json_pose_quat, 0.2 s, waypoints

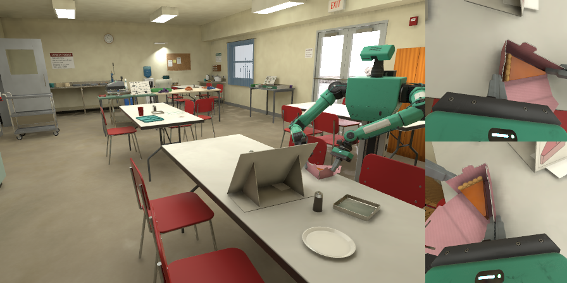R 706 -160 773, 45 54 -71, 77 -64 0, 1. L 712 1 798, 49 -21 -85, -38 -93 1, 0. Base. Camera 2226 510 1394, -69 -67 -27, -69 72 -2
{"right": {"position": [0.706, -0.160, 0.773], "rotation": [0.161, -0.835, -0.394, -0.348], "gripper": 0.001}, "left": {"position": [0.712, 0.001, 0.798], "rotation": [0.059, 0.943, -0.184, 0.272], "gripper": 0.000}, "base": [0.000, 0.000, 0.000]}

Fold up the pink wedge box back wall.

{"right": {"position": [0.706, -0.159, 0.767], "rotation": [0.160, -0.837, -0.393, -0.346], "gripper": 0.000}, "left": {"position": [0.680, 0.015, 0.797], "rotation": [0.052, 0.945, -0.235, 0.224]}}
